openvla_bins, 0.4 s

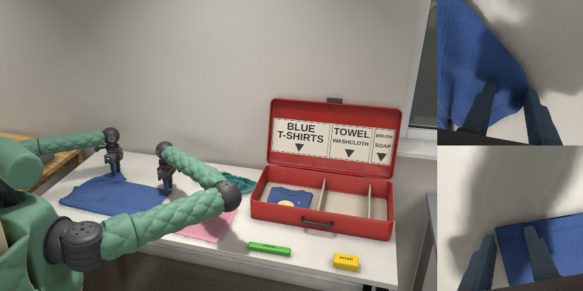R -245 210 2119, 3 89 45, -31 43 -85, 32. L -541 137 2286, 3 90 45, 31 -43 85, 32. Base. Camera 1146, -3 -90 -44

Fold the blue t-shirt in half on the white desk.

126 132 127 128 128 128 75 128 132 126 128 128 128 75 128 128 128
